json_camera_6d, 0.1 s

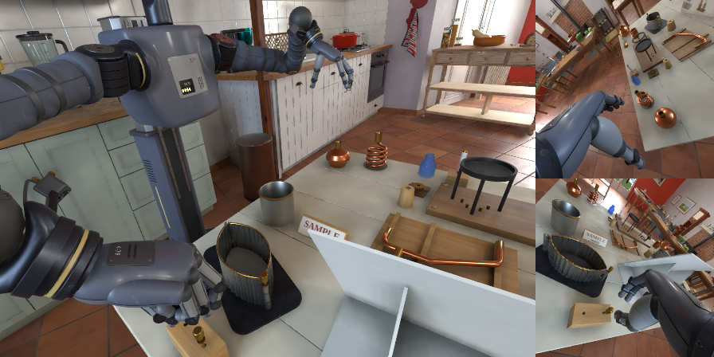R -99 160 323, 19 84 50, 92 -33 22, 24, tips 15 28 124, 24 66 125, 6 66 125, -10 40 66, -21 39 59. L 204 -309 865, 9 87 48, -87 -17 47, 96, tips 15 12 123, 21 -106 124, 4 -106 125, -12 -107 122, -28 -104 102. Camera 1181, -9 -87 -48
{"right": {"position": [-0.099, 0.160, 0.323], "rotation": [-0.349, -0.422, 0.837, 0.918, -0.332, 0.216], "gripper": 0.024, "thumb": [0.015, 0.028, 0.124], "index": [0.024, 0.066, 0.125], "middle": [0.006, 0.066, 0.125], "ring": [-0.010, 0.040, 0.066], "little": [-0.021, 0.039, 0.059]}, "left": {"position": [0.204, -0.309, 0.865], "rotation": [-0.493, 0.457, -0.741, -0.866, -0.169, 0.472], "gripper": 0.096, "thumb": [0.015, 0.012, 0.123], "index": [0.021, -0.106, 0.124], "middle": [0.004, -0.106, 0.125], "ring": [-0.012, -0.107, 0.122], "little": [-0.028, -0.104, 0.102]}}

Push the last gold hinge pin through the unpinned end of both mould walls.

{"right": {"position": [-0.098, 0.166, 0.326], "rotation": [-0.349, -0.422, 0.837, 0.918, -0.332, 0.216], "gripper": 0.024, "thumb": [0.015, 0.028, 0.124], "index": [0.024, 0.067, 0.125], "middle": [0.006, 0.067, 0.125], "ring": [-0.010, 0.040, 0.066], "little": [-0.021, 0.039, 0.059]}, "left": {"position": [0.204, -0.308, 0.865], "rotation": [-0.492, 0.457, -0.741, -0.866, -0.169, 0.471], "gripper": 0.096, "thumb": [0.015, 0.012, 0.123], "index": [0.021, -0.106, 0.124], "middle": [0.004, -0.106, 0.125], "ring": [-0.012, -0.107, 0.122], "little": [-0.028, -0.104, 0.102]}}
